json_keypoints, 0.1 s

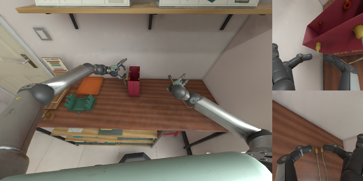R 617 -349 146, 78 -32 -54, 9 -80 60, 26, tips 0 -23 129, 23 102 129, 0 21 130, -23 102 129. L 778 28 170, 37 -82 -44, -69 7 -72, 26, tips 0 23 129, 23 -103 129, 0 -21 130, -23 -103 129. Base. Camera 133 -8 667, 65 -6 -76, -9 -100 0
{"right": {"points": [523.5, -311.2, 211.5, 614.8, -330.9, 132.7, 619.0, -367.6, 160.2], "thumb": [0.0, -22.8, 129.3], "index": [23.0, 102.1, 129.3], "middle": [0.0, 21.0, 130.5], "ring": [-23.0, 102.2, 129.3]}, "left": {"points": [733.3, 126.1, 223.0, 762.1, 29.7, 153.6, 794.0, 26.3, 187.1], "thumb": [0.0, 23.0, 129.4], "index": [23.0, -102.5, 128.9], "middle": [0.0, -21.1, 130.5], "ring": [-23.0, -103.1, 128.5]}, "base": [0.0, 0.0, 0.000]}

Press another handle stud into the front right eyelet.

{"right": {"points": [531.3, -325.1, 214.4, 615.5, -346.5, 128.5, 620.5, -383.7, 155.0], "thumb": [0.0, -22.6, 129.3], "middle": [0.0, 21.6, 131.1], "ring": [-23.0, 102.1, 129.3]}, "left": {"points": [733.1, 126.0, 223.1, 761.9, 29.6, 153.8, 793.8, 26.2, 187.2], "thumb": [0.0, 23.6, 129.7], "index": [23.0, -102.7, 128.7], "ring": [-23.0, -103.6, 128.9]}}
